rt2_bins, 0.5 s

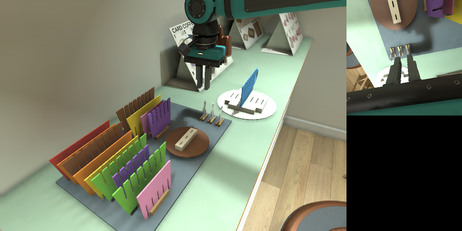R 628 -161 163, -1 0 -100, 97 -23 -1, 14. Camera 502 420 462, 31 -76 -57, -94 -34 -5

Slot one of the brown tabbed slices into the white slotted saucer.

0 182 202 127 128 128 128 222
